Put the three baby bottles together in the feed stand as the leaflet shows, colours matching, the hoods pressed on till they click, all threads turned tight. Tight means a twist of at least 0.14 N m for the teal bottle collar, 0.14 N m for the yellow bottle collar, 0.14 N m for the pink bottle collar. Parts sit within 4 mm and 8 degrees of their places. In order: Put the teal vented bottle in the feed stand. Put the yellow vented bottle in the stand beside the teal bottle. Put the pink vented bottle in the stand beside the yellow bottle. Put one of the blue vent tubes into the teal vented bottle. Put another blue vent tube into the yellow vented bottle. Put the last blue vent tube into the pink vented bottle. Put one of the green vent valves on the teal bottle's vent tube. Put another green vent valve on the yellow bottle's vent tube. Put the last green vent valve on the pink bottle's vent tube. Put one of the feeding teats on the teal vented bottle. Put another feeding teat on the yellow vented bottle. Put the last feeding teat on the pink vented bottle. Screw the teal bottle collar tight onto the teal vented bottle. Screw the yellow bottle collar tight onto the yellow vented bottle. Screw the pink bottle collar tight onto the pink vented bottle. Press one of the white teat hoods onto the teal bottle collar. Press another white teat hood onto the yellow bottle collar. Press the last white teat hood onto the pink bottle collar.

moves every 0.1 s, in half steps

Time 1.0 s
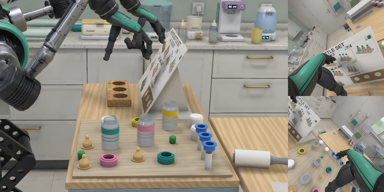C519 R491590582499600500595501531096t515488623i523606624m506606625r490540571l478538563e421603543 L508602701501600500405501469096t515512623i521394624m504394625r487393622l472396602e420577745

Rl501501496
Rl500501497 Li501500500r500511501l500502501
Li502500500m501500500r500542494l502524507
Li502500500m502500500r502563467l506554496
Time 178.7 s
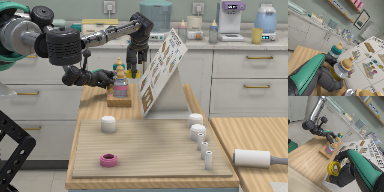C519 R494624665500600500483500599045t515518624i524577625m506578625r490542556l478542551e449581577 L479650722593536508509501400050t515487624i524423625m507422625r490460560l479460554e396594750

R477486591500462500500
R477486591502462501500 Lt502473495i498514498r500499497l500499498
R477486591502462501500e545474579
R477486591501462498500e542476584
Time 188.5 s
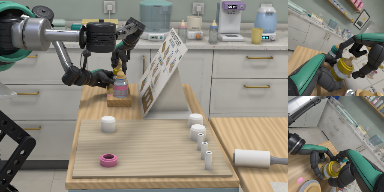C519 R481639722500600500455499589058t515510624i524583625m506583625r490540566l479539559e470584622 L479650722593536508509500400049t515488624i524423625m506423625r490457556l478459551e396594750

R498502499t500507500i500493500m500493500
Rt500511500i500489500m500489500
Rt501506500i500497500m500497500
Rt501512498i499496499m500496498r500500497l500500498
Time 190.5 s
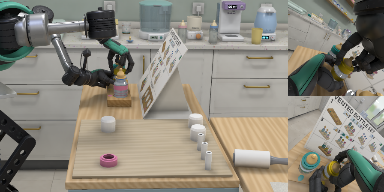C519 R481639722500600501598500480045t514517624i524576625m506576625r490542556l478542551e468577642 L479650722593536508509500400049t515488624i524423625m506423625r490457556l478459551e396594750

R497502501496606502500e469474595
R497502501496604502500e460458594
R497500501498592503500e461460580
R497500501499574502500e466470557
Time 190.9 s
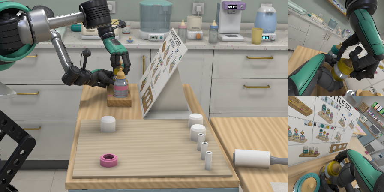C519 R481639722501600500561500421045t514517624i524576625m506576625r490543556l478542551e461571660 L479650722593536508509500400050t514488624i524423625m506423625r490457556l478459551e396594750

R499500502499544502500
hold
hold
hold
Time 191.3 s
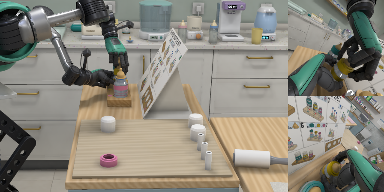C519 R481639722501600500545499410045t514517624i524576625m506576625r490543556l478542551e459569664 L479650722593536508508500400049t514487624i524423625m506423625r490457556l478459551e396594751

Rt503517497i499492499m500492498
R497498501t501506500i500497500m500497500
Rt500499500i500501500m500501500
R500498500t500499500i500501500m500501500
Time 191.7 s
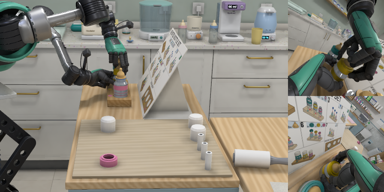C519 R480639722500600500545499411048t514515624i524578626m506578626r490543556l478542551e459569664 L479650722593536508508500400049t514487624i524423625m506423625r490457556l478459551e396594751

Rt500498500i500502500m500501500
Rt500498500i500502500m500502500
Rt500495500i500505500m500505500r500499501l500499501 Lt502472495
R500500500500496500500t501496500m500505500r501497503
R500500500500472500500i500502500m500502500r500498506l501498505
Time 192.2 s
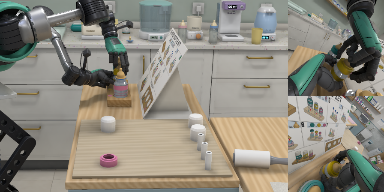C519 R481639722500600500547500412058t514511624i524583626m506584626r490540558l478541552e459569664 L479650722593536508508500400049t514488624i524423625m506423625r490457556l478459551e396594751

R500498500500444500500l501499504e510474468
R499498497500418500500r500500503
R499498497500402500500r500500502l501499503e519466436
R498500499500396500500r500500502
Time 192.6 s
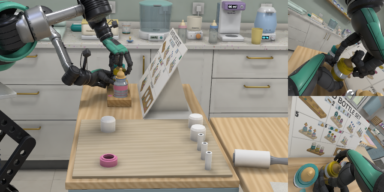C519 R481639722500600499589500455058t515510624i524583626m506583626r490540563l479539557e462564655 L479650722593536508508500400049t514488624i524423625m506423625r490457556l478459551e396594750

R500498500500396500500t500501500r500500502l501499503e518474416
R500500500500396500500r500500502l500500502
R500498500502396501500r500500502e515494406
R498498499502394501500
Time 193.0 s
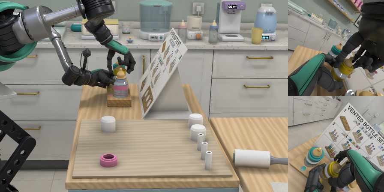C519 R481639722500600499596501528057t515511624i524583626m506583626r490540565l479539559e465560637 L479650722593536508508500400050t514488624i524423625m506423625r490457556l478459551e396594751

R498498499503396499500e507506408
R501500498503400499500
R501498498500402500500
R503500499500412500500
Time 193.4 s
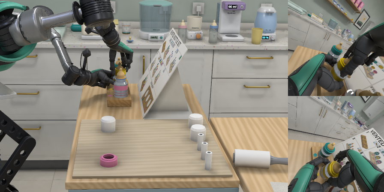C519 R480639722501600499553501585057t515511624i524583626m506583626r490540566l479539559e466563621 L479650722593536508508500400049t514488624i524423625m506423625r490457556l478459551e396594750

R504500501502422501500
R503500502502426501500e507542478
R502498501502426501500e512568486 Le500498500
R503500499501424503500e512584496
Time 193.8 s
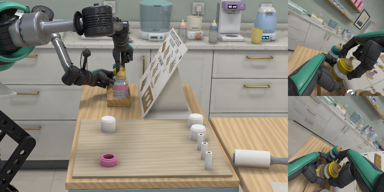C519 R480639722501600500502500600057t515511624i524583626m506583626r490540566l479539559e468571617 L479650722593536508508500400049t514488624i524423625m506423625r490457556l478459551e396594750

R504500498501424503500e509580511
R503500499501428503500
R500500500500440500500
R497500501500464500500
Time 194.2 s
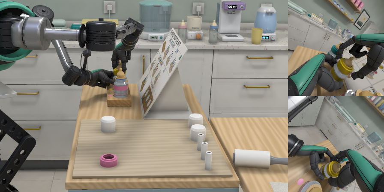C519 R481639722500600500456500590057t515511624i524583626m506583626r490540566l479539559e469583621 L479650722593536508509500400049t514488624i524423625m506423625r490457556l478459551e396593750

hold
hold
hold
hold
R500500500t500504500i500496500m500496500 Lt503472495
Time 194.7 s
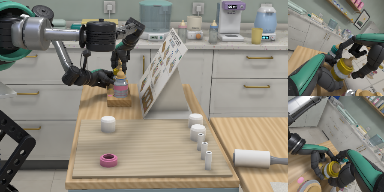C519 R480639722500600500454500589057t515511624i524583626m506583626r490540566l479539559e469584622 L479650722593536508509500400049t514488624i524423625m506423625r490457556l478459551e396593750

R500502500t500509500i500491500m500490500
Rt500503500i500499500m500498500
Rt501509499i499496499m500496499r500500499l500501499
R500500500t501517497i499494499m500494498r500500497l501500497
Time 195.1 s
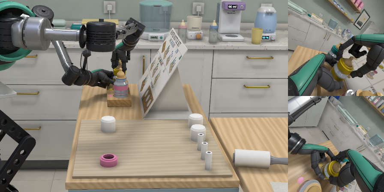C519 R480639722500600500454500589047t515516624i524578625m506578625r490540565l479539559e469584622 L479650722593536508509500400050t515488625i524423625m506423625r490457556l478459551e396593750

R500500500500504500500t502521496i499490499m500490497l501500497
R499500502500528500500t501520496r500500497l501501497
R500500500500556500500t501521496i499488498m500488497r500500497l501501498
R498498499500572500500l500500498e494468462
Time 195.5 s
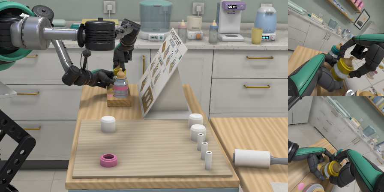C519 R481639722500600499479501598045t514517624i524577625m506577625r490540561l479540555e469582619 L479650722593536508508500400050t515488625i524423625m506423625r490457556l478459551e396593750

R498498499500578500500t502522496r500500497l500500498
R499500502502580501500m500490498l500500498
R499500502503582499500
R499498502500584500500i498490499r500501498l500501498
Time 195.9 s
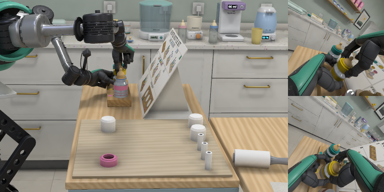C519 R480640722500600500535500594045t514517624i524576625m506577625r490540559l479540553e468576615 L479650722593536508508500400050t515488625i524423625m506423625r490457556l478459551e396593750

R499500502500590500500
R499500502500600500500
R499500502500606500500t503522495m500489497r500501499l500501499
R502500501500608500500
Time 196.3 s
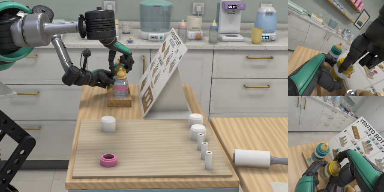C519 R480640722499600501588500548045t514517624i524577626m506577625r490541557l478541551e469575623 L479650722593536508509500400049t515487625i524423625m506423625r490457556l478459551e396593750

R502500501498606499500e498494595
R500500500497606501500r499501499
R499500502497608501500 Lt501472495
R499500502497608501500e482516594
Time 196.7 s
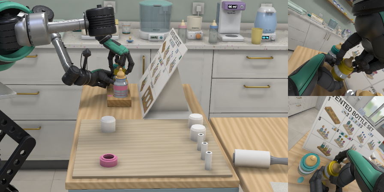C519 R481640722500600501597500474045t514517624i524577626m506577625r490542556l478542551e468575642 L479650722593536508509500400050t515487625i524423625m506423625r490457556l478459551e396594750

R497502501497606501500e472490595
R497504498498606503500e463466593
R498502499498594503500e462462578
R497500501499578502500e467476560
